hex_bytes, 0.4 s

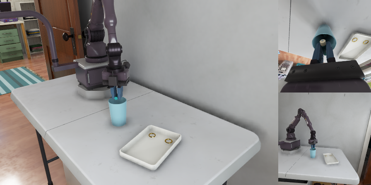R -96 377 845, 1 100 0, 98 -1 -19, 12. Camera 1246, -1 40 92, 100 2 0

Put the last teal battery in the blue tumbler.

8027F68B2800800800FF2
